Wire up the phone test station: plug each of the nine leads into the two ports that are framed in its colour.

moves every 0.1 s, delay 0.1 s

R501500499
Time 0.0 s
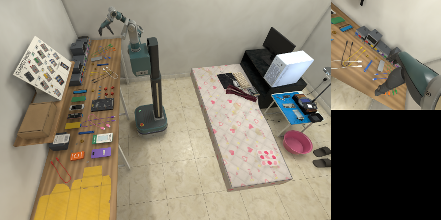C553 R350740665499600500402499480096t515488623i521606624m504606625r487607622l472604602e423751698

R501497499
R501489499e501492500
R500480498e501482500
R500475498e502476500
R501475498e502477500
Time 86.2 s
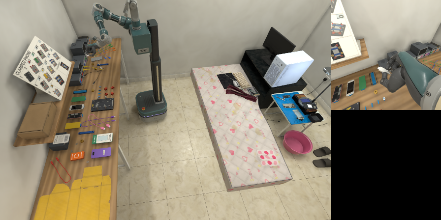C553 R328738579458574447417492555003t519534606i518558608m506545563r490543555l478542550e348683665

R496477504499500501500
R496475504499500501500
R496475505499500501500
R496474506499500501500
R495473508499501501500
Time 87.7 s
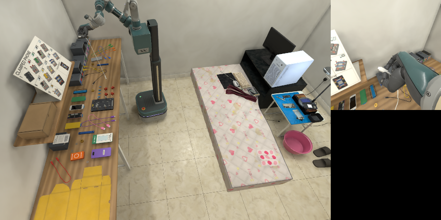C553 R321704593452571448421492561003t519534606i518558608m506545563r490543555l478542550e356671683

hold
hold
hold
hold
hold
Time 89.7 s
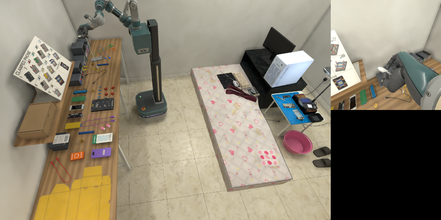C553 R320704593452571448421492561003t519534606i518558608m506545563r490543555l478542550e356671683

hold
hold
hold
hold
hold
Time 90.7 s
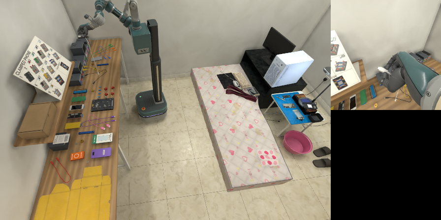C553 R320704593452571448421492561003t519534606i518558608m506545563r490543555l478542550e356671683

hold
hold
hold
hold
hold
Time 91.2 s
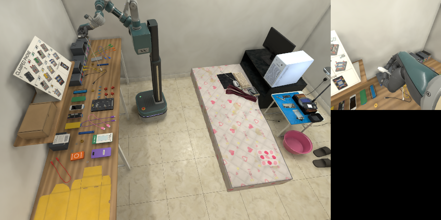C553 R320704593452571448421492561003t519534606i518558608m506545563r490543555l478542550e356671683

hold
hold
hold
hold
hold
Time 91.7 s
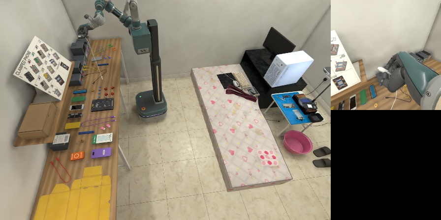C553 R320704593452571448421492561003t519534606i518558608m506545563r490543555l478542550e356671683

hold
hold
hold
hold
hold
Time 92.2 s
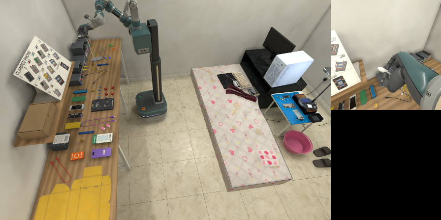C553 R320704593452571448421492561003t519534606i518558608m506545563r490543555l478542550e356671683

hold
hold
hold
hold
hold
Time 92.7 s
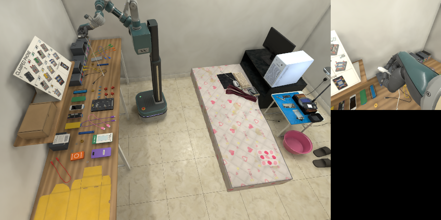C553 R320704593452571448421492561003t519534606i518558608m506545563r490543555l478542550e356671683

hold
hold
hold
hold
hold
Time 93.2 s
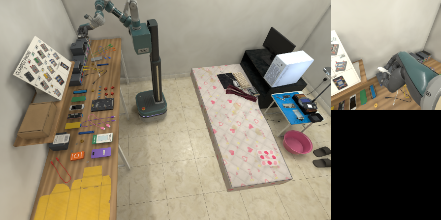C553 R320704593452571448421492561003t519534606i518558608m506545563r490543555l478542550e356671683

hold
hold
hold
hold
hold
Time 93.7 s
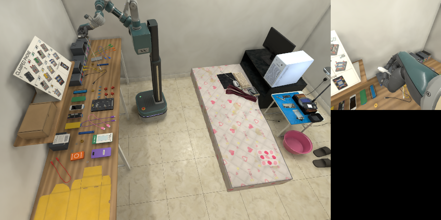C553 R320704593452571448421492561003t519534606i518558608m506545563r490543555l478542550e356671683

hold
hold
hold
hold
hold
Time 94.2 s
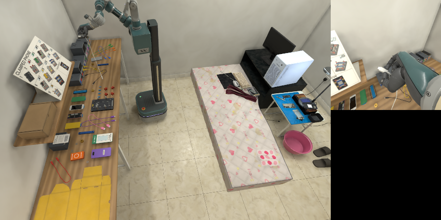C553 R320704593452571448421492561003t519534606i518558608m506545563r490543555l478542550e356671683

hold
hold
hold
R503499506499502500500t499509495i502492496
R503499515499505501500
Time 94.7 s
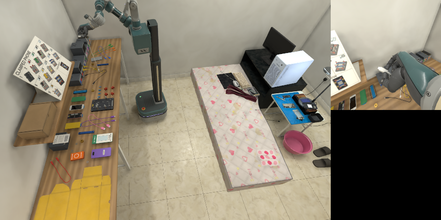C553 R321704594452571448422492562003t519534606i518558608m506545563r490543555l478542550e356671684

R504499528498508503500
R504500539497511504500
R505500551496514504500e512495532
R505499558495517505500t501509495i501491495e522487535
R506499561496518506500t501511494i501489494e530483536
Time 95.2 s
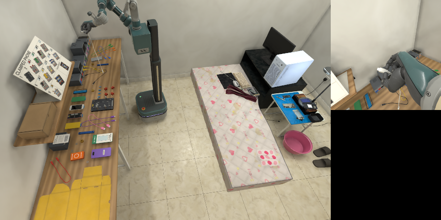C553 R322703616437564455437492577002t517535605i519558609m506545563r490543555l478542550e361668697

R506499560496518506500t502513493i502487493e526491535
R505500560497518505500t502515491i502485491e518501535
R504500560497518506500t502516490i500484489e519503535
R504500555497516506500t504518489i497483488e522501532
R505499546498512505500e519504529
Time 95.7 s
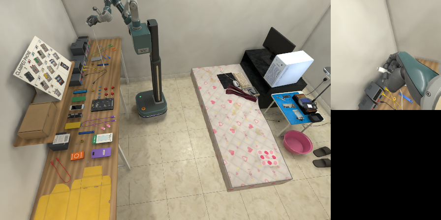C553 R324703650419552474466493594002t516535606i519558609m506545563r490543555l478542550e373667715

R504498532499508503500
R502499521500505502500t504516490i504483489
R501500509500503501500t502512493i503488492m500501499r500501500
R502500502t501508495i502492495
hold
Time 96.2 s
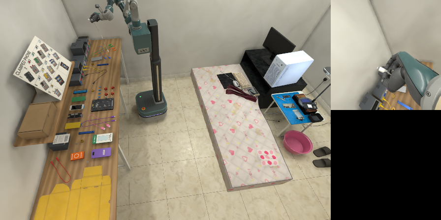C553 R324703658416550479472492596002t518535606i521558609m506546562r490543555l478542550e376669722

R502499499i499492495
hold
hold
hold
R501499499
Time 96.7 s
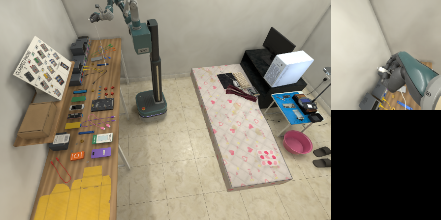C553 R324703658416550479472492596003t518535605i520558609m506546562r490544555l478542550e376669722

hold
hold
hold
B500501500
B497509500
